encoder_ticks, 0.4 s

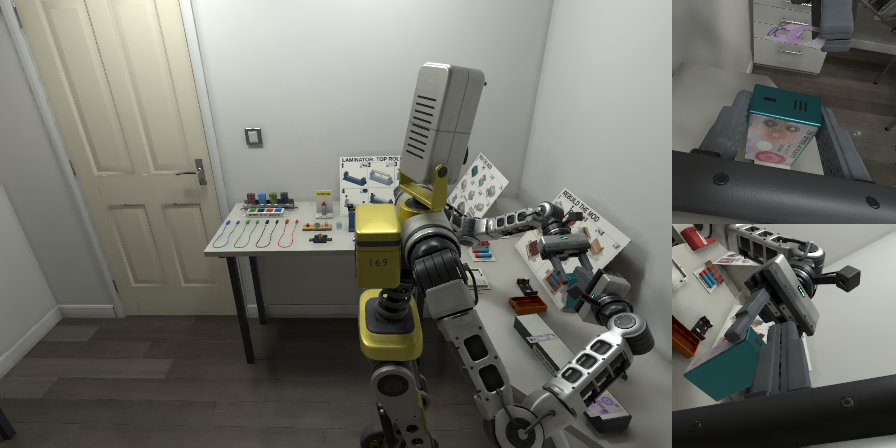R joints 23 44 -15 112 126 -62 46, 404 -103 325, 6 100 -2, 26 0 97, 0. L joints 45 21 -38 106 -95 68 -37, 431 -55 276, 4 -91 -42, -100 0 -9, 54. Torso joints 469. Base. Camera -112 -899 868, -6 89 -45, 100 4 -4
2312,2545,1878,3324,3485,1345,2574,0,2556,2285,1616,3251,964,2825,1628,54,469,0,0,2048

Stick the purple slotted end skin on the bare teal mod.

2328,2513,1823,3332,3439,1387,2609,0,2556,2286,1617,3252,965,2825,1628,44,469,0,0,2048
